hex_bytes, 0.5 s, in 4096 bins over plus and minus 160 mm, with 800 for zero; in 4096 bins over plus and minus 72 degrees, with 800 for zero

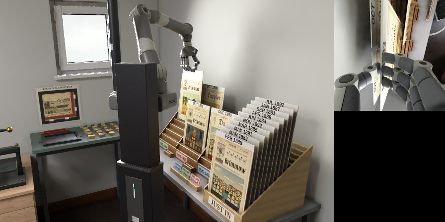R 164 200 2069, 12 99 5, -89 13 -45, 0, tips 0 -27 176, 30 -7 167, 0 -7 167, -30 -7 166. Base. Camera 820, -1 23 97, 100 3 0

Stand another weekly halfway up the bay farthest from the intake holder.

1D99329637E186F7F7FFF800800800800800800800800800800800800800800800
